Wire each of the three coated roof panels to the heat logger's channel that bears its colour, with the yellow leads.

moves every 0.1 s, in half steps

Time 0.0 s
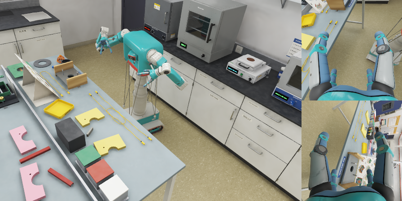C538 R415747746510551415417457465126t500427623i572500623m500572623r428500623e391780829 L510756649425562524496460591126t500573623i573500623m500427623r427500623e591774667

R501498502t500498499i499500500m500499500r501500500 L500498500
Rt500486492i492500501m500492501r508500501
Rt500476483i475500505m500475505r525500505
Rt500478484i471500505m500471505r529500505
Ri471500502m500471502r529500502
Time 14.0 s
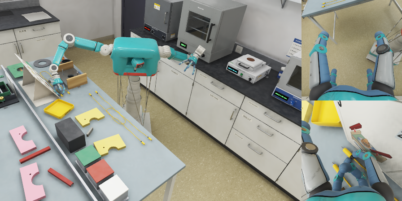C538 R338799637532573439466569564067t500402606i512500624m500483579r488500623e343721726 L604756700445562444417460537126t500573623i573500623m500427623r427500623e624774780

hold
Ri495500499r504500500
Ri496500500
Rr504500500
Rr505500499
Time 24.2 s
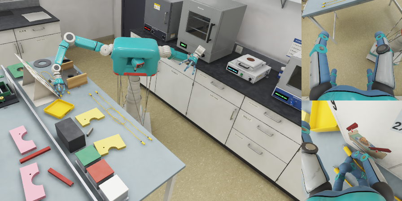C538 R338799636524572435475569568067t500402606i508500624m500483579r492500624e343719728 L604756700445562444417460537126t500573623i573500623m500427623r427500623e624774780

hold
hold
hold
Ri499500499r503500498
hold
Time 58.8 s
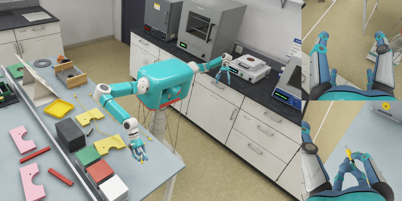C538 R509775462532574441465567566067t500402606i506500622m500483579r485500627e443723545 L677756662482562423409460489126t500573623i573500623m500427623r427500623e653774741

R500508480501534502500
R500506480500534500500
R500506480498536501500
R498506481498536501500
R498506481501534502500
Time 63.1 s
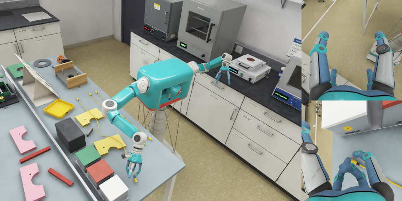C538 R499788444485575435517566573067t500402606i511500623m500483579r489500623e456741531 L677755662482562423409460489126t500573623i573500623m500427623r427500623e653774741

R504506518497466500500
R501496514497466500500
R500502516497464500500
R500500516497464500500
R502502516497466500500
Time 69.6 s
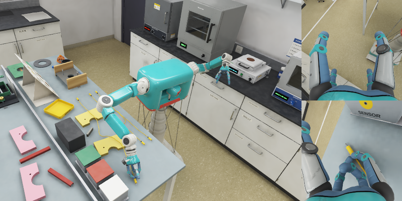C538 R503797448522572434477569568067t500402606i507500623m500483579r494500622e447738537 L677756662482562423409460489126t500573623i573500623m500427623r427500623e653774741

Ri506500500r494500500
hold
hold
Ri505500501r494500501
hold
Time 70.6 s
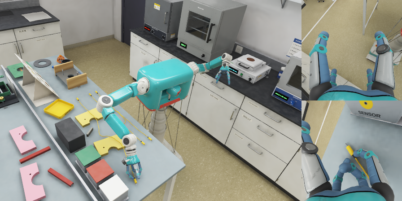C538 R503797448522572434477569568067t500402606i515500623m500483579r485500623e447738537 L677756662482562423409460489126t500573623i573500623m500427623r427500623e653774741

R499498493500498500500
R499498486500496500500
R502504486
R501508489
R502508493
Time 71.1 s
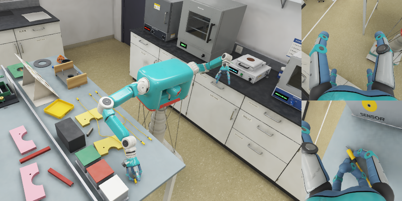C538 R503798445523572435476569568067t500402606i515500623m500483579r485500623e449740536 L677756662482562423409460489126t500573623i573500623m500427623r427500623e653774741

R500506497
hold
Rr499500500
Rr498500501
Ri501500501
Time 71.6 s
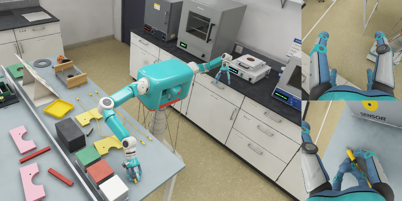C538 R503799444523572434476570568067t500402606i515500623m500483579r485500623e449741536 L677756662482562423409460489126t500573623i573500623m500427623r427500623e653774741

hold
Ri502500501r497500502
Ri493500501r507500501
Ri492500500r508500500
Rr508500500
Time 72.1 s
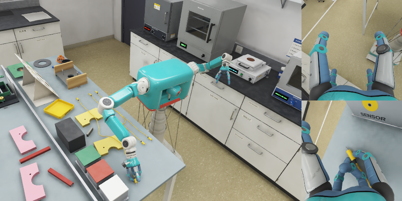C538 R503799445523572434476570568067t500402606i511500625m500483579r489500624e449741536 L677756662482562423409460489126t500573623i573500623m500427623r427500623e653774741

Ri491500499r509500499
Ri488500497r511500497
R499504498i487500494r512500494
Ri489500494r510500494
Ri494500496r506500496
Ri497500497r505500496
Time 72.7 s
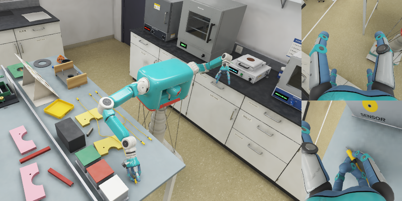C538 R503798444523572434476570568067t500402606i510500625m500483579r490500625e449741536 L677756662482562423409460489126t500573623i573500623m500427623r427500623e653774741

Ri499500498r504500497
Ri500500498r504500497
Ri498500497r505500496
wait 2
R498502501
R498504501
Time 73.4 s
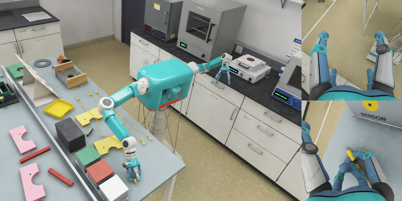C538 R503799444523572434476570568067t500402606i512500623m500483579r490500623e449741536 L677756662482562423409460489126t500573623i573500623m500427623r427500623e653774741

Ri496500500r502500501
R498506501i492500499r503500501
Rr506500500
Ri492500499
Ri490500497r508500498
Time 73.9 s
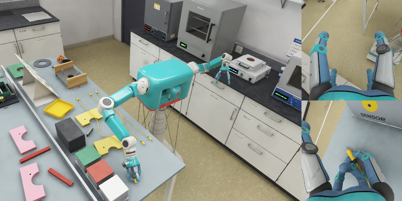C538 R503799445523571434476570567067t500402606i511500625m500483579r490500625e449741536 L677756662482562423409460489126t500573623i573500623m500427623r427500623e653774741

Ri488500496r508500497
Ri487500493r510500494
Ri488500494r507500496
Ri491500495r505500497
Ri493500496r505500496
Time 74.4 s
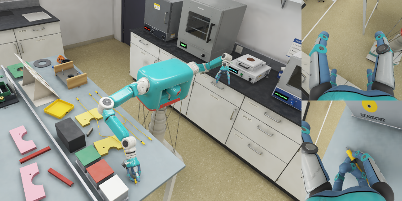C538 R503799444523571434476570567067t500402606i510500625m500483579r489500625e449741536 L677756662482562423409460489126t500573623i573500623m500427623r427500623e653774741

R501504502
R501498502
R501490502i498500498r504500499
R500484500i497500497r506500498
Ri498500497r509500497
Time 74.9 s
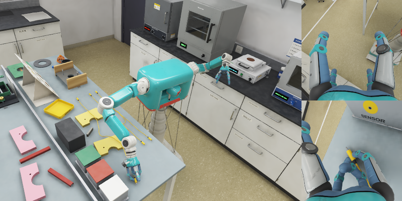C538 R503797444523572435476569568067t500402606i511500624m500483579r489500624e449740536 L677756662482562423409460489126t500573623i573500623m500427623r427500623e653774741

R500492500i496500496r511500495
Ri493500496r512500495
Ri489500495r512500494
hold
hold
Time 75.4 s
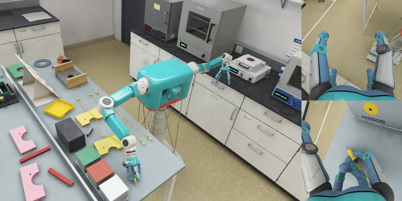C538 R503797444523572435476569568067t500402606i512500624m500483579r492500624e449740536 L677756662482562423409460489126t500573623i573500623m500427623r427500623e653774741

R498490501500510500500
R497480500500522500500
R499478498501532502500
R499482498501534502500
R498484497500536500500
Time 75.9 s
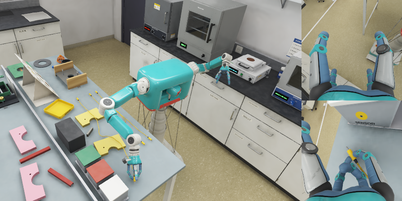C538 R502793444507573432492569572067t500402606i512500624m500483579r492500624e451741534 L677756662482562423409460489126t500573623i573500623m500427623r427500623e653774741

R496484495500536500500
R498486494503536500500
R498488494503536500500e531508478
R498488494500536500500
R497488492500536500500
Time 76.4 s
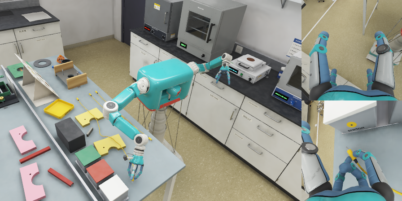C538 R501790443485574434517568572067t500402606i512500624m500483579r492500624e457743530 L677756662482562423409460489126t500573623i573500623m500427623r427500623e653774741

R495492491503536500500
R494492489503536500500
R495492491500536500500
R494492492500534500500
R491492489500534500500
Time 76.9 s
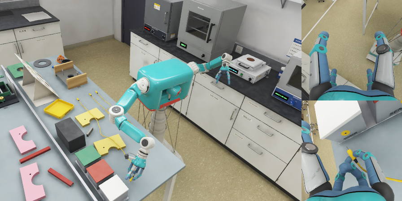C538 R499788440465575444540566563067t500402606i512500624m500483579r492500624e468747524 L677756662482562423409460489126t500573623i573500623m500427623r427500623e653774741

R490494487500534500500
R489496486502530499500
R487498487503524500500
R491498492500514500500
hold
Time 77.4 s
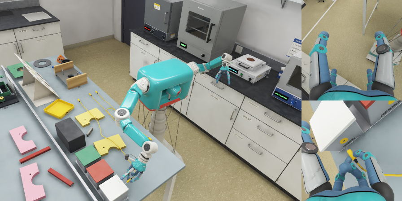C538 R497788437454576453553565554067t500402606i512500624m500483579r492500624e477749521 L677756662482562423409460489126t500573623i573500623m500427623r427500623e653774741

hold
hold
hold
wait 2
R492494496500506500500
R485492491500512500500
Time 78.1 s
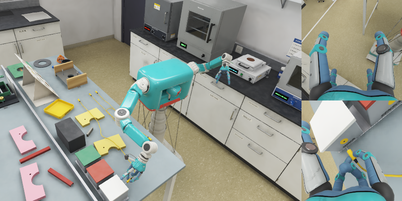C538 R496788437454575454554566553067t500402606i512500624m500483579r492500624e478749521 L677756662482562423409460489126t500573623i573500623m500427623r427500623e653774741

R489494493500510500500
hold
hold
hold
hold
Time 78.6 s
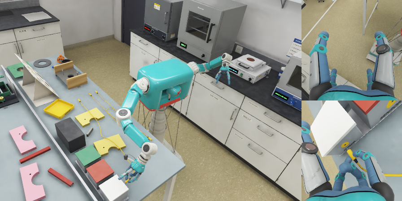C538 R495788436452576456556566551067t500402606i512500624m500483579r492500624e479748520 L677756662482562423409460489126t500573623i573500623m500427623r427500623e653774741

R496498498
R492498496
R493502495
R495504494
R497504492
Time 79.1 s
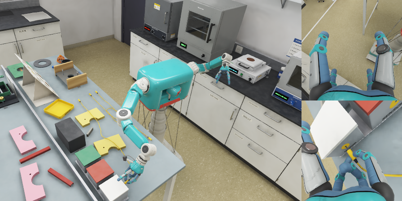C538 R493789435452576456556566551067t500402606i512500624m500483579r492500624e480749520 L677756662482562423409460489126t500573623i573500623m500427623r427500623e653774741

R495502494
hold
hold
hold
hold
R500498500
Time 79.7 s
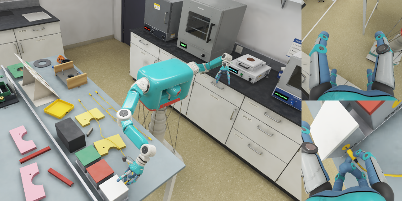C538 R493789434452575456556566551067t500402606i512500624m500483579r492500624e480749520 L677756662482562423409460489126t500573623i573500623m500427623r427500623e653774741

hold
hold
hold
R499496498502504499500
R500496497503506498500
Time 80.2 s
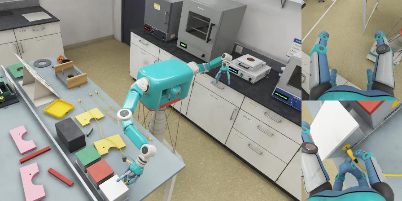C538 R493789434451576457557565550067t500402606i512500624m500483579r492500624e481749520 L677756662482562423409460489126t500573623i573500623m500427623r427500623e653774741

R499496496502506499500
R496496495
R495498497i495500499r499500500
R492500496i491500498r498500499
R492500496i489500497r497500499
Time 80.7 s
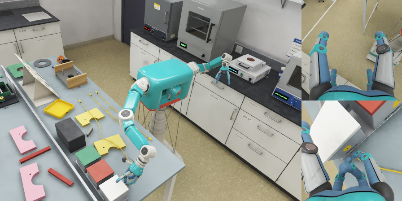C538 R492789433451576459558564549067t500402606i507500623m500483579r492500623e484749519 L677756662482562423409460489126t500573623i573500623m500427623r427500623e653774741

R495498497i495500499r498500500
R496496498i501500500r500500501
R493498498i504500501
R492498496i504500501r501500500
R492498496
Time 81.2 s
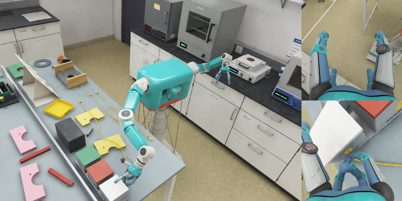C538 R490789432451576458558565549067t500402606i507500623m500483579r491500623e484749519 L677756662482562423409460489126t500573623i573500623m500427623r427500623e653774741

R495498497
R496498498i501500500
R497498500
hold
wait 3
Ri507500500r494500500
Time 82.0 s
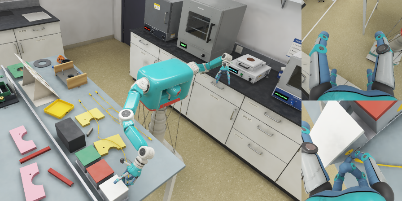C538 R490789431451576458558565549067t500402606i508500623m500483579r491500623e484749519 L677756662482562423409460489126t500573623i573500623m500427623r427500623e653774741

hold
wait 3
Rr499500500
hold
hold
hold
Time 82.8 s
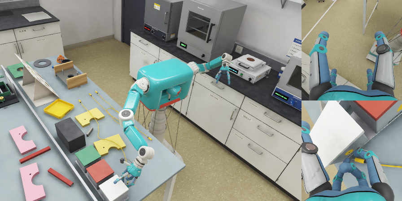C538 R490789431451576458558565549067t500402606i515500623m500483579r485500623e484749519 L677756662482562423409460489126t500573623i573500623m500427623r427500623e653774741

R505494509500490500500
R512492519498482501500
R510492523498476501500
R506492521498470501500
R504492518498468501500
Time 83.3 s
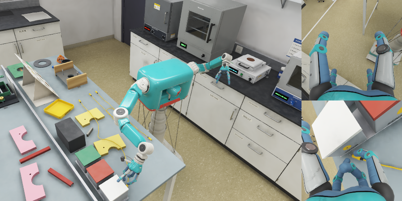C538 R492788435458575450548566558067t500402606i515500623m500483579r485500623e473748522 L677756662482562423409460489126t500573623i573500623m500427623r427500623e653774741

R502494516498468501500
R502494516498468501500
R501494514497468500500
R500494516496470501500
R501494517496470501500
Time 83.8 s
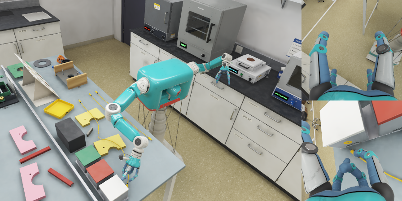C538 R493787439473573437529568567067t500402606i515500623m500483579r485500623e461744528 L677756662482562423409460489126t500573623i573500623m500427623r427500623e653774741

R501494517497468500500
R499494518498468501500
R499494521498472501500
R499494521497476500500
R498494514499486498500
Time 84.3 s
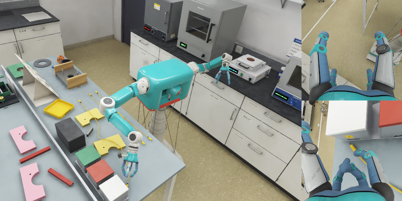C538 R494786443490571430509570570067t500402606i515500623m500483579r485500623e451738535 L677756662482562423409460489126t500573623i573500623m500427623r427500623e653774741

R499496506
hold
hold
hold
R497514487
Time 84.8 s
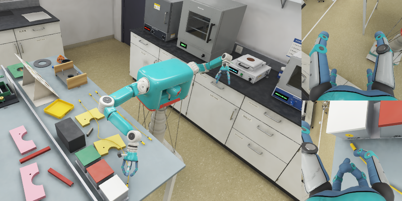C538 R494786444492571430508570571067t500402606i515500623m500483579r485500623e450737535 L677756662482562423409460489126t500573623i573500623m500427623r427500623e653774741

R496530475
R496538472
R497534477
R498526484498500501500
R497520490
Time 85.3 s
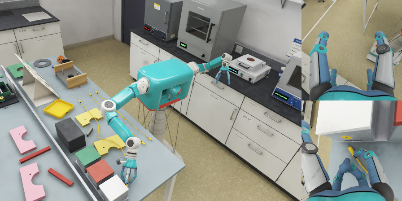C538 R493794438492571430508570571067t500402606i515500623m500483579r485500623e454744532 L677756662482562423409460489126t500573623i573500623m500427623r427500623e653774741

R499512496
hold
hold
hold
hold
R498500494
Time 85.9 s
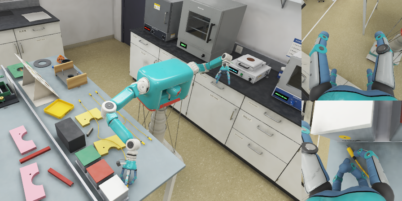C538 R493796437491571430508571570067t500402606i515500623m500483579r485500623e454745532 L677756662482562423409460489126t500573623i573500623m500427623r427500623e653774741

R499506488
R499510488
R499510493
R498506497
hold
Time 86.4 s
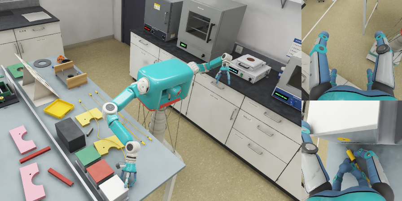C538 R492799435491571430508571570067t500402606i515500623m500483579r485500623e456747531 L677756662482562423409460489126t500573623i573500623m500427623r427500623e653774741

R498500501
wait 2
Ri495500500r506500500
Rr508500500
Rr508500500
Rr508500499
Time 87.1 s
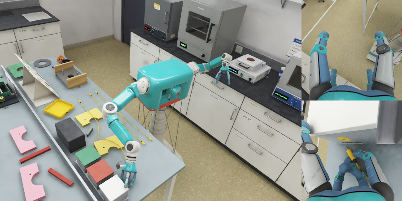C538 R493799435492571430508571570067t500402606i512500624m500483579r490500624e456747531 L677756662482562423409460489126t500573623i573500623m500427623r427500623e653774741

Ri496500499r508500498
Ri494500498r507500497
Ri491500497r506500496
Ri489500495r501500498
Ri487500494r497500499
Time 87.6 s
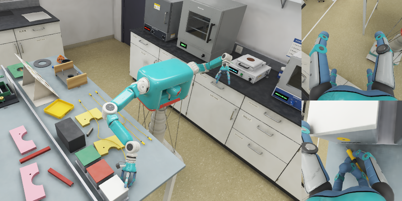C538 R492799435491571430508571570067t500402606i511500624m500483579r490500624e456747531 L677756662482562423409460489126t500573623i573500623m500427623r427500623e653774741

R500500500i487500493r495500499
Ri488500493
Ri491500494r501500498
Ri496500496r506500497
hold
